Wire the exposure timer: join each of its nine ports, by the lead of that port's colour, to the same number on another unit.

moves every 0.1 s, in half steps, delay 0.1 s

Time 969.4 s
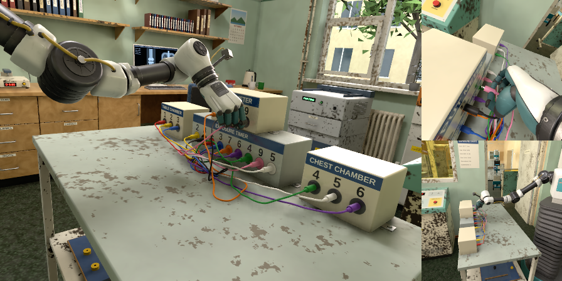C516 R519543443526592528561507421001t518534606i518557608m507545561r490544555l478542550e431510395

R496496498
Rt501513493i503487491m500500501l500499501
hold
Rt501514493i503486491
R500494500
R504492500500498500500
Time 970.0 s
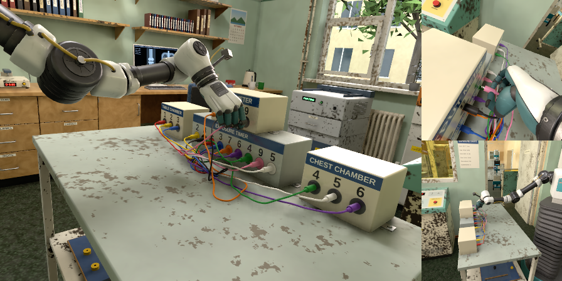C516 R519543442526592528561507421001t518534606i518557608m507545562r490544556l478542551e431510395

R508490501i503486490
R510490501500498500500
R510492503
R508494505
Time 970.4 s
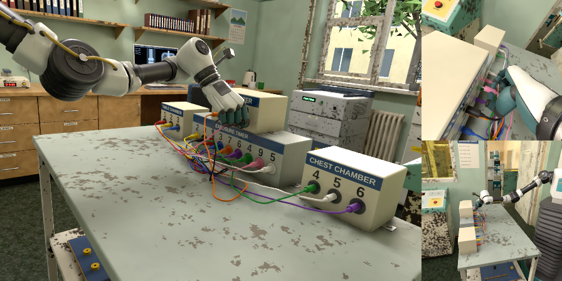C516 R521543443526592529562507422001t518534606i519557608m507545562r490544556l478542551e431509397

R503494506
R500490504
Rt502516491i503484488
R500490502t503517490i504483487
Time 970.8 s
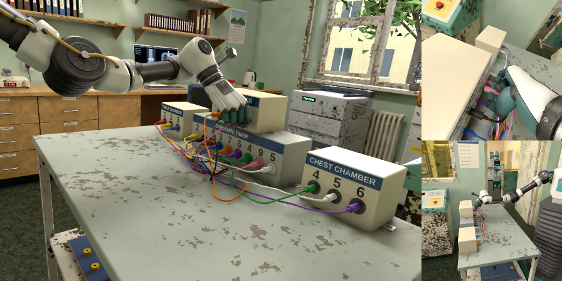C516 R522542444526592529562507422001t517534606i519557608m507545562r490544556l478542551e431507399

R500492502t503520488i504481485
R500494502t503522486i504479483
R504494504500506500500t504524484i506477481
R505492508500514500500
